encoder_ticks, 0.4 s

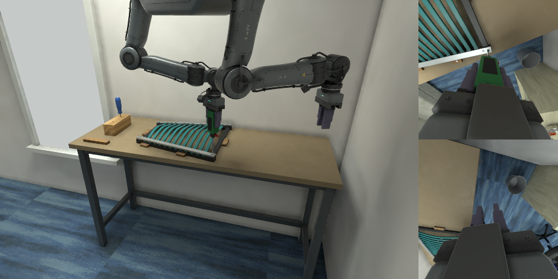R joints -14 -7 27 115 4 -99 6, 301 -391 286, 0 0 -100, -61 -79 0, 23. L joints -15 20 -57 108 19 -84 35, 177 50 201, 0 1 -100, -8 -100 -1, 46. Torso joints 758. Base. Camera -630 -729 641, 64 64 -42, 71 -71 0
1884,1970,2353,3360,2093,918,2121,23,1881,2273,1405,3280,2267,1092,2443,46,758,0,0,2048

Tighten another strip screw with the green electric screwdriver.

1884,1970,2353,3362,2093,917,2121,23,1878,2273,1406,3275,2265,1104,2440,37,758,0,0,2048
